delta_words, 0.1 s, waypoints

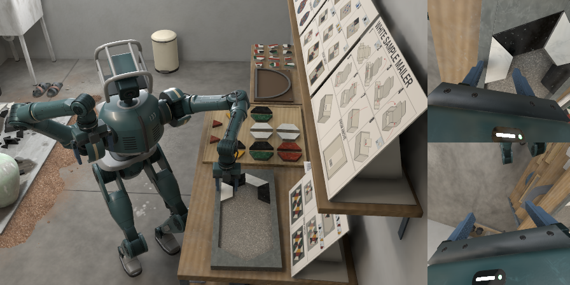R -447 970 1193, 0 100 0, 82 0 57, 110. L 22 1245 1294, 0 100 0, 100 0 -5, 63. Base. Camera 2130, -2 61 79, 100 3 0

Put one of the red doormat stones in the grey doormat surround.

R right 0 L right 2 up 9 away 4 tipaway 0 B500500500
